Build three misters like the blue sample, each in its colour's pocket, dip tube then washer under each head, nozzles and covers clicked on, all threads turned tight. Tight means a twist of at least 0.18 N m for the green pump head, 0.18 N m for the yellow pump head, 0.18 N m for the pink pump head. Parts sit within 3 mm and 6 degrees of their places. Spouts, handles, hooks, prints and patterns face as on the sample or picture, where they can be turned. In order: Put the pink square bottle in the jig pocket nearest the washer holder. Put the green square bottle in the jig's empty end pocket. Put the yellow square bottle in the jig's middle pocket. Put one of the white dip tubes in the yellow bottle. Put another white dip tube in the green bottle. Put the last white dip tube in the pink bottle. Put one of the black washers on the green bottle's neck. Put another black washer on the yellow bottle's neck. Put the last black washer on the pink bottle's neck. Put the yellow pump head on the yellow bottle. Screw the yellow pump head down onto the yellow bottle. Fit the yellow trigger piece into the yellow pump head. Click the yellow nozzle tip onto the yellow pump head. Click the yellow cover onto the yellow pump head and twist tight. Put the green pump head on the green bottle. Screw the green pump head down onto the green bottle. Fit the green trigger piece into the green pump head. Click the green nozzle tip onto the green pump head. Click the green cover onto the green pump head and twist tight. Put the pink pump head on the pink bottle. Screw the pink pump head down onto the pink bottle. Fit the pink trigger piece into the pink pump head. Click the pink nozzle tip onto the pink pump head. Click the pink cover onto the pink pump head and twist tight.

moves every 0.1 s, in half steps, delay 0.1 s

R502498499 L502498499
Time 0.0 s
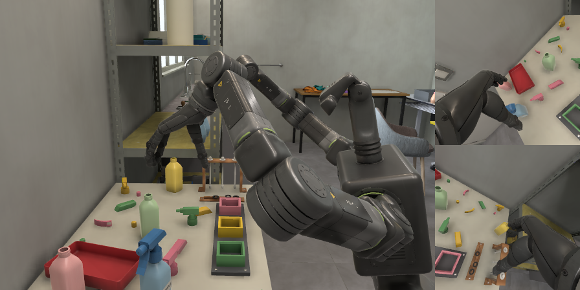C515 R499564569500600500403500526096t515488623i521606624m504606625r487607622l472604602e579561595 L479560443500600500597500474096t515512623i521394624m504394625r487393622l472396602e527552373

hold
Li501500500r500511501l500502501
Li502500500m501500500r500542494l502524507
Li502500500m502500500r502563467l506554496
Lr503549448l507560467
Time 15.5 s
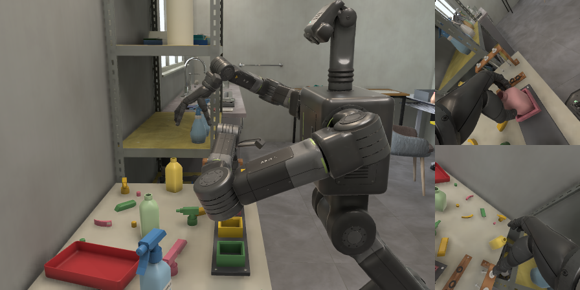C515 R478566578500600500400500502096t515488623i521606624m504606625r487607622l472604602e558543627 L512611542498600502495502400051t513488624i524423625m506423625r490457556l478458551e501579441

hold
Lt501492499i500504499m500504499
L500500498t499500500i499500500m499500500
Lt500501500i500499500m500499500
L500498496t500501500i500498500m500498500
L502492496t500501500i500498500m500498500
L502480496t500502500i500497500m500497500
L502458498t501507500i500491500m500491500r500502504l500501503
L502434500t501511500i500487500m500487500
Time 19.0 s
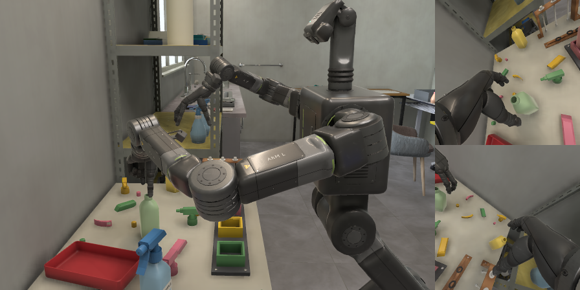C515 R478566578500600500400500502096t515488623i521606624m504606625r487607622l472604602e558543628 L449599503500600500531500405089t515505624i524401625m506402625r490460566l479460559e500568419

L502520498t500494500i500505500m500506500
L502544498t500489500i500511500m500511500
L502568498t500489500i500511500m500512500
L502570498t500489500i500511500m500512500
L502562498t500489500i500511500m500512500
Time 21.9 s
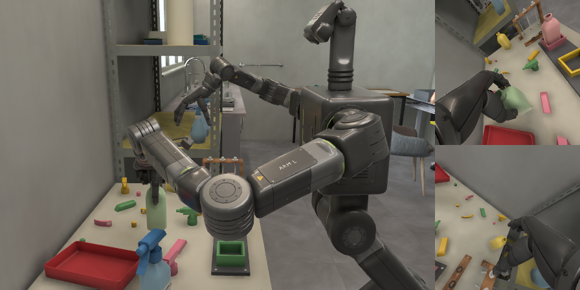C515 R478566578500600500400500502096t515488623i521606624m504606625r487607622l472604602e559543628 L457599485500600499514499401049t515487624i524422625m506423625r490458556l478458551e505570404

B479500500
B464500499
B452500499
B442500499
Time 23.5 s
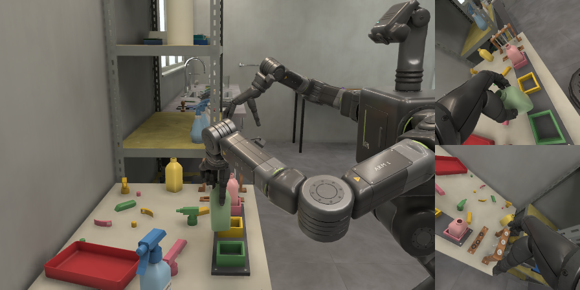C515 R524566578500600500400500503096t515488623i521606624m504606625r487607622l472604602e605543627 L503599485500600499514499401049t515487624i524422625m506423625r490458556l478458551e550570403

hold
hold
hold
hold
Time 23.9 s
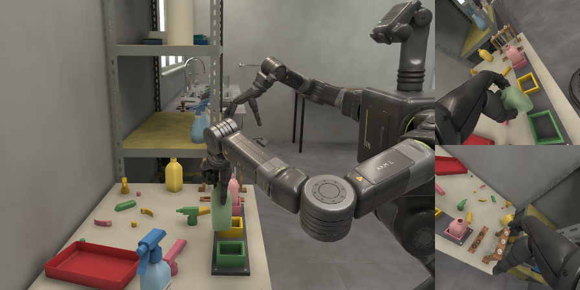C515 R524566578500600500400500503096t515488623i521606624m504606625r487607622l472604602e605543627 L503599485500600499514499401049t515487624i524422625m506423625r490458556l478458551e551570403

L509498480500504500500
L519498457500510500500
L528498431500518500500
L532500419502524500500
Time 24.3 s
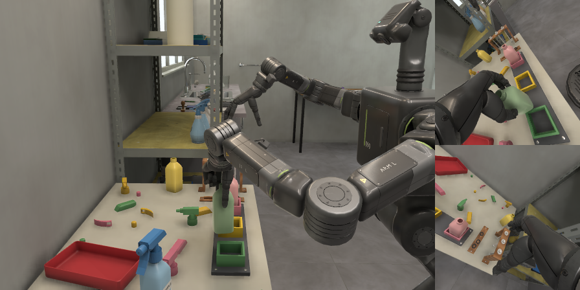C515 R524566578500600500400500503096t515488623i521606624m504606625r487607622l472604602e605543627 L505599480500600499509499400049t515487624i524422625m506423625r490458556l478458551e552570400

L530508427502522500500
L520514449500516500500
L511512476
hold
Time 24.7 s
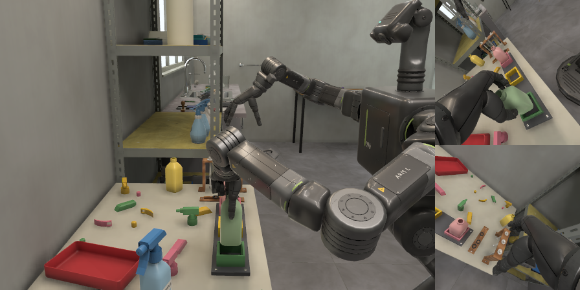C515 R524566577500600500400500503096t515488623i521606624m504606625r487607622l472604602e605543627 L510601467499600499496499400049t515487624i524422625m506423625r490458556l478458551e558572391

hold
hold
L502498498
L502508498502502500500
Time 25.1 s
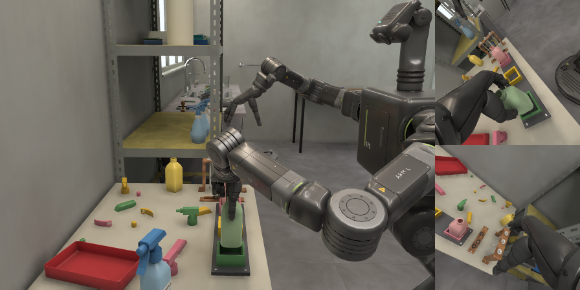C515 R524566578500600500400500503096t515488623i521606624m504606625r487607622l472604602e605543627 L510601467500600499496499400049t515487624i524422625m506423625r490458556l478458551e558572391

L502524496
L502540498502502502500
L502546498502500502500
L502544498
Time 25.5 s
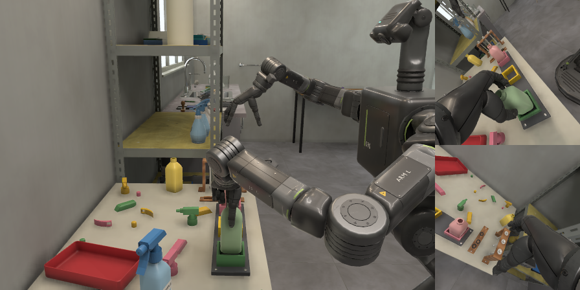C515 R524566577500600500400500503096t515488623i521606624m504606625r487607622l472604602e605543627 L510607467499600500495500400049t515487624i524422625m506423625r490458556l478458551e559574391

L502534498
L502520498
hold
hold
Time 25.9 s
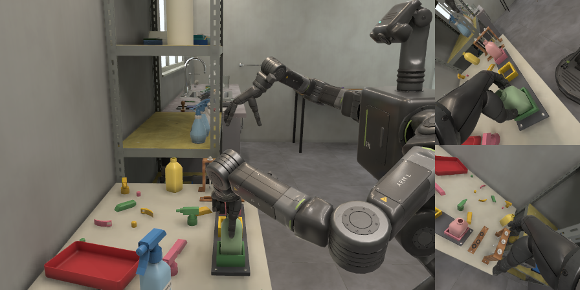C515 R524566577500600500400500503096t515488623i521606624m504606625r487607622l472604602e605543627 L510613467499600501495501400049t515487624i524422625m506423625r490458556l478458551e561578391

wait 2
Ri501500500r500492501l500499501
Ri502500500m501500500r500462496l502480507
Rm502500500r502438471l505448498
Ri502500500m502500500r503449450l507439471
Rr503477453l505462452
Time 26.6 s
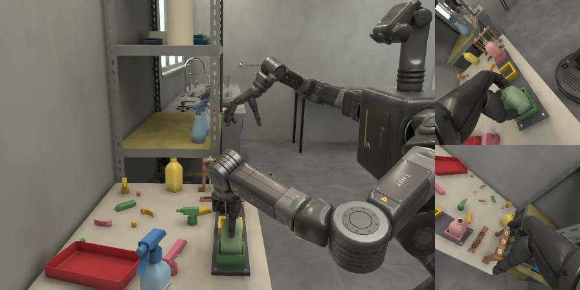C515 R524566577500600500400500503096t515488623i523606624m505606625r488551604l475562606e605543627 L510613467499600501495501400049t515487624i524422625m506423625r490458556l478458551e561577391

Rl502489465
Rr500500492l500501484
hold
Rr500500499 Lt501491499i500504500m500505499
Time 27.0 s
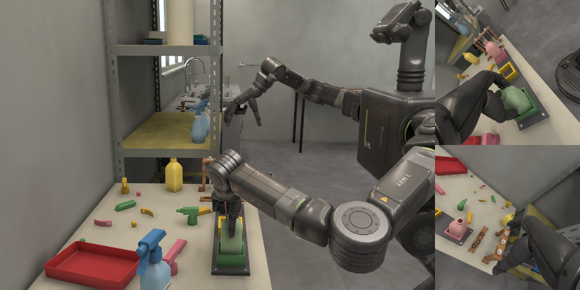C515 R524566577500600500400500503096t515488623i524605624m506606625r490540567l479539561e605543627 L510613467499600501495501400049t515487624i524422625m506423625r490458556l478458551e561577391

Rl500500499 Lt500501500i500501500m500501500
L502496498i500499500m500499500
Lt500501500i500498500m500498500
L502490498t500501500i500498500m500498500
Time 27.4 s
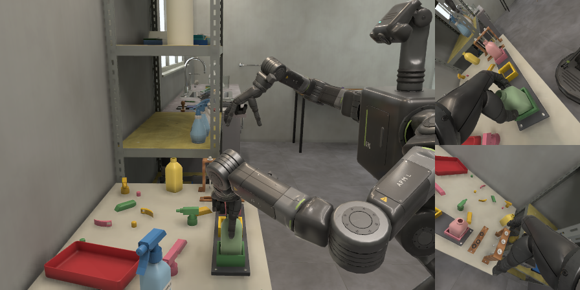C515 R524566577500600500400500503096t515488623i524605624m506606625r490540566l478539560e605543627 L510613467499600501495501400054t515490624i524421625m506421625r490458556l478458551e561577391

L502478500t500502500i500497500m500497500
L502456500t500507500i500492500m500491500r500501504l500502502
L502430498t500505500l500501503e486466496
L504416490500494500500r500502504l501502506e492458488
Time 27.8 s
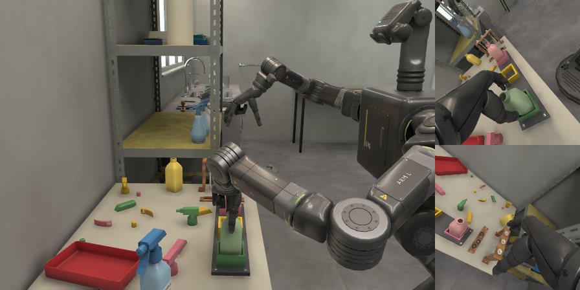C515 R524566577500600500400500503096t515488623i524605624m506606625r490540566l478539560e605543627 L510605467499600501495501400067t515495625i524413625m506413626r490459559l478460553e560574390

L505410474500480500500r500501505
L510418446500458500500l500500503
L515422413500430500500r500499503l500500502
L521432393500410498500t500499500r500500502
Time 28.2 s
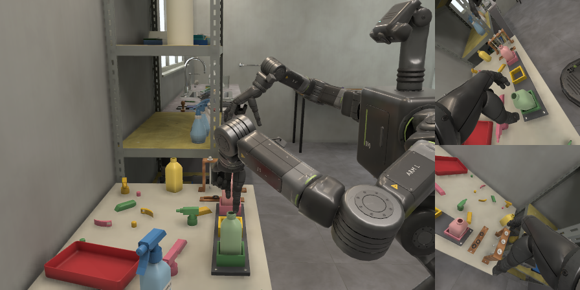C515 R524566578500600500400500503096t515488623i524605624m506606625r490540566l478539560e605543627 L511591460499600500514500401069t515495624i524412625m506411625r490460564l478460558e561568385

L523438387500398498500r500500502
L521444391502394498500
L521448393502394500500
L519448391500398498500
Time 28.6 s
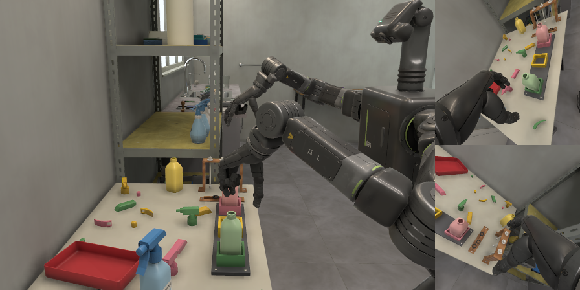C515 R525566577500600500400500503096t515488623i524605624m506606625r490540566l478539560e605543627 L516578436499600500580501440068t515495624i524412625m506411625r490460566l478461559e582558365

L521448387500404498500
L517450395500418498500
L515458415500442498500
L508474448500468498500
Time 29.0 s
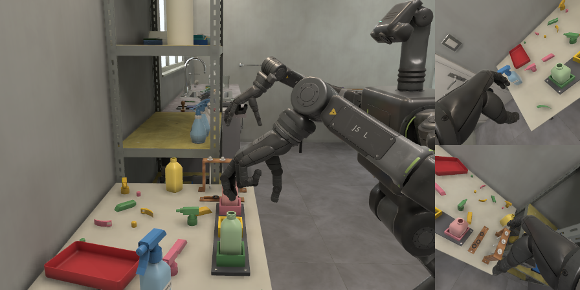C515 R525566577500600500400500503096t515488623i524605624m506606625r490540566l478539560e605543627 L519568416500600500600501491068t515495624i524412625m506411625r490460566l478461559e592552360

L503488476
hold
L500498502500500500500
hold
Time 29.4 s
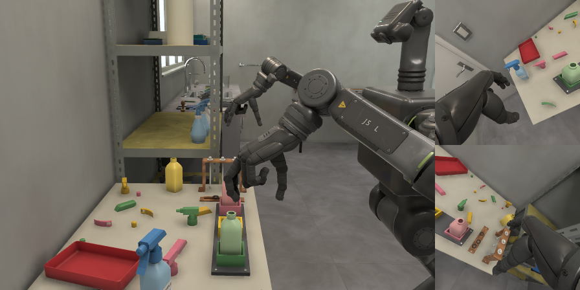C515 R525566577500600500400500503096t515488623i524605624m506606625r490540566l478539560e605543627 L520567412500600500600500497068t515495624i524412625m506411625r490460566l478461559e593551359

hold
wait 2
L498500500
L498500502
hold
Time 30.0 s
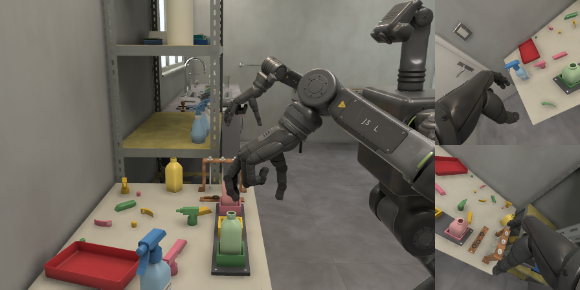C515 R525566577500600500400500503096t515488623i524605624m506606625r490540566l478539560e605543627 L519567413500600500600500497068t515495624i524412625m506411625r490460566l478461559e593551359

hold
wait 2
R500500498498500500500
R498500492494502500500
R498502484488504498500
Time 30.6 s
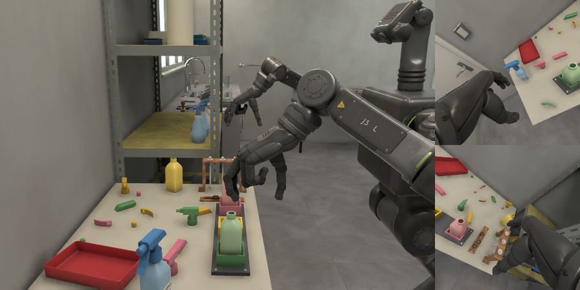C515 R524566577500600499400500503096t515488623i524605624m506606625r490540566l478539560e605543627 L519567413500600500600500497068t515495624i524412625m506411625r490460566l478461559e593551359

R495504474480506499500
R493508466472508497500
R493508460464512495500
R491508452456514493500
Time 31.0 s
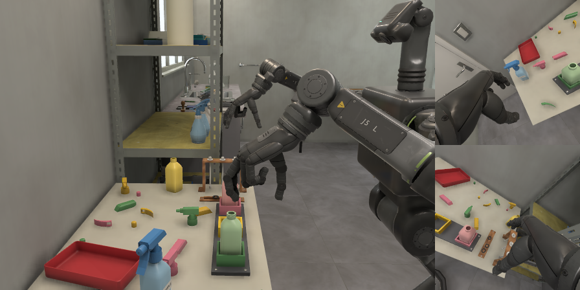C515 R523568570502598481400503508096t515488623i524605624m506606625r490540566l478539560e604544626 L519567413500600500600500497068t515495624i524412625m506411625r490460566l478461559e593551359

R490504444450518492500
R488502438442522488500
R486496436435526482500
R484490436429530478500e496504500
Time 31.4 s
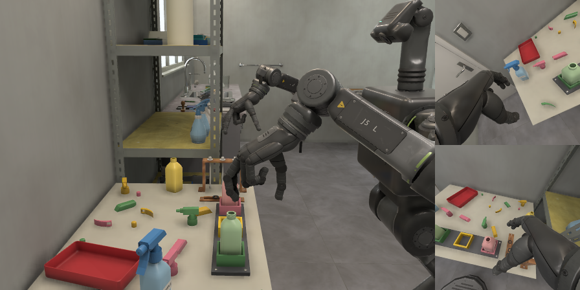C515 R521568556504583445403517519096t515488623i524605624m506606625r490540566l478539560e603546626 L519567413500600500600500497068t515495624i524412625m506411625r490460566l478461559e593551359

R480484437423534472500e496504498 Le502496498
R476476443417538469500e498508500
R470472449411542461500e494512498
R463470461407546455500e494514498
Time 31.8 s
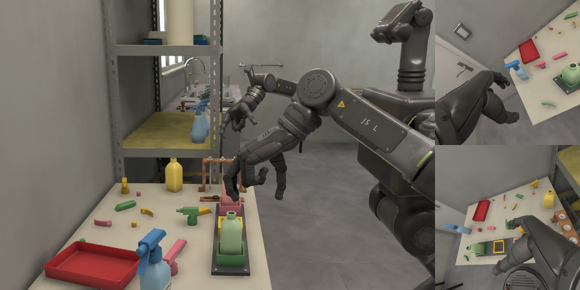C515 R516562543498540409417550524096t515488623i524605624m506606625r490540566l478539560e601547626 L519567413500600500600500497068t515495624i524412625m506411625r490460566l478461559e593550359

R455468475404548449500e494514498
R446468492400552443500
R438474508398552439500
R433484526394554433500
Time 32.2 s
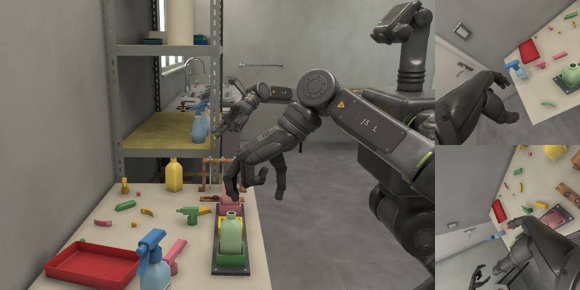C515 R504554540468480407449586500096t515488623i524605624m506606625r490540566l478539560e600550625 L519567413500600500600500497068t515495624i524412625m506411625r490460566l478461559e593551359

R429498544392556431500
R428514562390556429500
R430532578386558430500
R433550590384560432500
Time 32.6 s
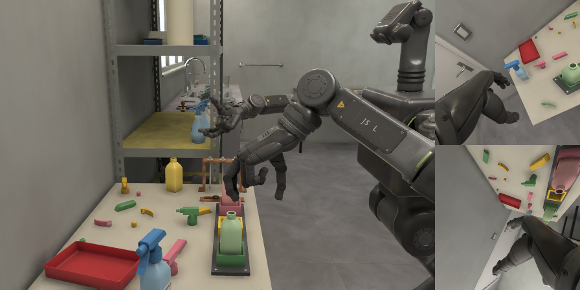C515 R488555554423453457481582446096t515488623i524605624m506606625r490540566l478539560e598554624 L519567413500600500600500497068t515495624i524412625m506411625r490460566l478461559e593551359

R437556598378564436500
R441534594374564446500
R446498580379560462500
R456474559389556473500
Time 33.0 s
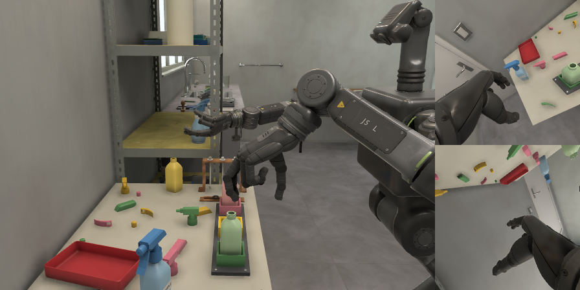C515 R475563574405481526470524408096t515488623i524605624m506606625r490540566l478539560e595558623 L519567413500600500600500497068t515495624i524412625m506411625r490460566l478461559e593551359

R466478549397554477500
R479494539403550473500e463518479
R491516530407546469500e467522479
R501528524411544467500e469520479
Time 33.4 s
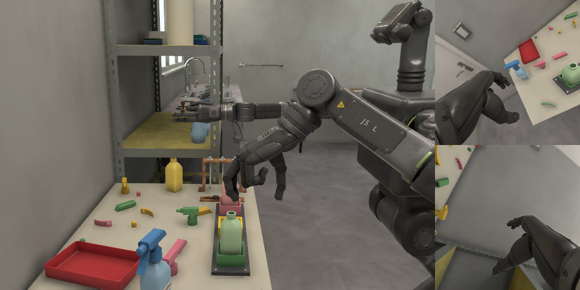C515 R471565584422528555438473426096t515488623i524605624m506606625r490540566l478539560e588562619 L519567413500600500600500497068t515495624i524412625m506411625r490460566l478461559e593551359

R509534528415548467500e473516481
R517534529421550466500e475510483
R525532529427548466500e480506487
R529528523433546468500e482506489
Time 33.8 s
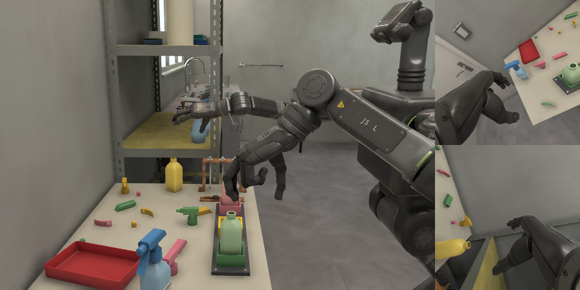C515 R475574589452574547412461471096t515488623i524605624m506606625r490540566l478539560e584564616 L519567413500600500600500497068t515495624i524412625m506411625r490460566l478461559e593550359

R532526513441542470500 L502498500
R536524503447538470500
R536518497455532471500
R534514493461528475500
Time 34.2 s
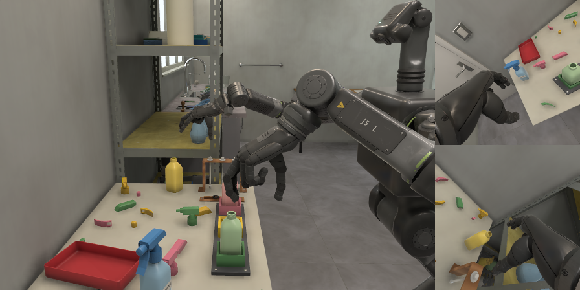C515 R482580590479595523403477509096t515488623i524605624m506606625r490540566l478539560e581565614 L519567413500600500600500497068t515495624i524412625m506411625r490460566l478461559e593551359

R532512491465524477500
R530508491471520479500
R526506491477516483500
R520502491484512487500
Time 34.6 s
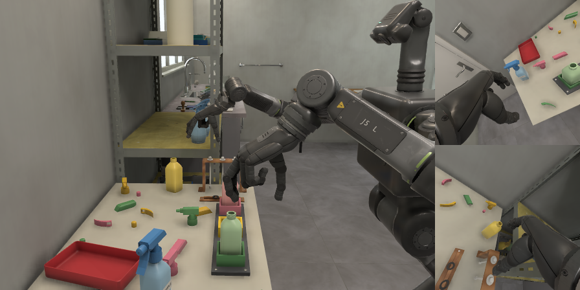C515 R488582587496600505404494526096t515488623i524605624m506606625r490540566l478539560e579565613 L519567413500600500600500497068t515495624i524412625m506411625r490460566l478461559e593551359

R514502494490508490500
Re496506494
R504498500
R502498500500500500500
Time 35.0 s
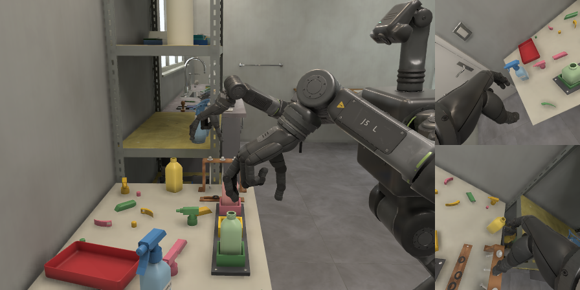C515 R490583586500600500405500530096t515488623i524605624m506606625r490540566l478539560e579566612 L519567413500600500600500497068t515495624i524412625m506411625r490460566l478461559e593550359

hold
hold
R478506507500504500500t500501500i500497501m500499500
R452516513500508500500t500505501i500493501m500495500
R417528521500516500500
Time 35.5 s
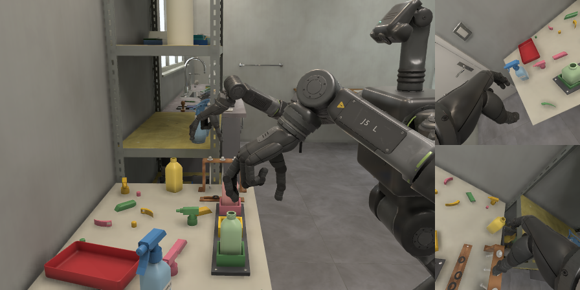C515 R488584587500600500405500531096t515488623i524603625m506606625r490540566l478539560e576566610 L519567413500600500600500497068t515495624i524412625m506411625r490460566l478461559e593550359

R393536527500524500500t500505501m500495500
R385540530500528502500t500505501i500499500m500498500
R391544527502528502500t500501500i500501500m500498500
R415544523502524502500
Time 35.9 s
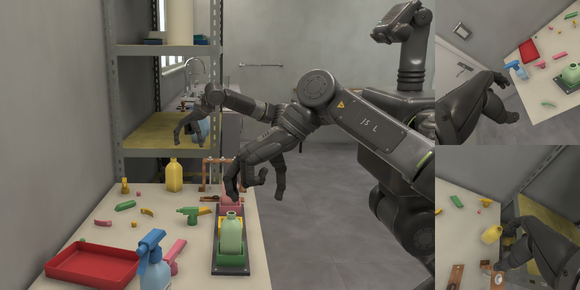C515 R470590591501600499410501544090t515495624i524598625m506600625r490540566l478539560e565566599 L519567413500600500600500497068t515495624i524412625m506411625r490460566l478461559e593550359

R442544516502516502500t500499500
R470532511502510502500
hold
hold
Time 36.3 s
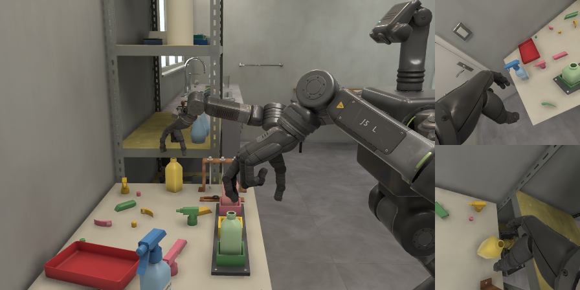C515 R456599595501600500416501555090t515494624i524599625m506599625r490540566l478539560e555563586 L519567413500600500600500497068t515495624i524412625m506411625r490460566l478461559e593550359

R502498502500500502500
hold
R502506500t500503500i500496500m500496500
R502524500500498500500t500509500i500490500m500490500
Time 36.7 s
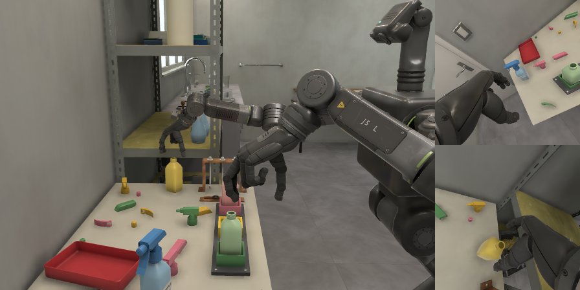C515 R456599595500600500416500555090t515495625i524599625m506599625r490540566l478539560e555563586 L519567413500600500600500497068t515495624i524412625m506411625r490460566l478461559e593550359

R502548502t500511500i500488500m500488500
R502566502t500510500i500489500m500488500
R502570502t500510500i500488500m500488500
R502556500t500510500i500488500m500488500
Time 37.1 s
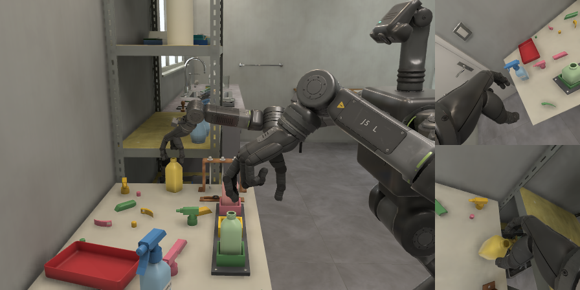C515 R456610595501600500416501554063t515507625i524584626m506584625r490540566l478539560e556568585 L519567413500600500600500497068t515495624i524412625m506411625r490460566l478461559e593550359

R502538500t500509500i500495500m500495500
R502518500t500499500m501500500
Rt501506499i499497499m500497499r500500499l501500499
Rt501513498i499493499m500493498r500500497l501500497
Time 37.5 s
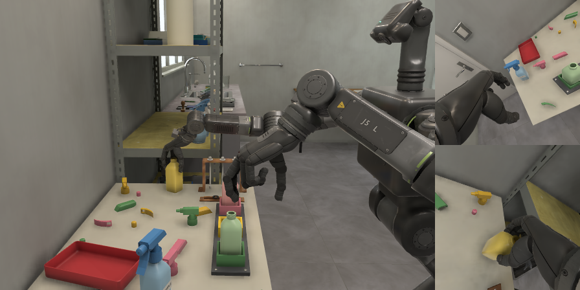C515 R456616595500600500416500554053t515511625i524579626m507579625r490540566l478539560e556570584 L519567413500600500600500497068t515495624i524412625m506411625r490460566l478461559e593550359

Rt501517498i499491499m499492498
Rr500500497l501500497
Rt501518498i499490499m500490499r500500497l501500497
Rr500500497
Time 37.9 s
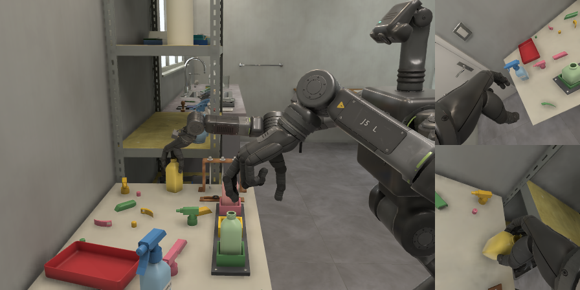C515 R456617595500600500416500554050t515513624i524577625m506577625r490540562l480539556e556571584 L519567413500600500600500497068t515495624i524412625m506411625r490460566l478461559e593550359

R502488502m500491498r500500497l500500498
R502472502
R502454488500498502500r500501497l500500498e500482512
R503444468500496502500
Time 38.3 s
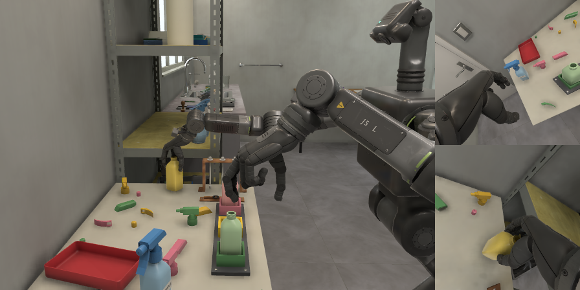C515 R456614595500600500416500554049t515512624i523576625m506576625r491540559l479539554e556570585 L519567413500600500600500497068t515495624i524412625m506411625r490460566l478461559e593550359

R510444432500492500500
R517452397500488498500t501519498r499501499l500501499
R530464373500484500500
R542474369498482500500
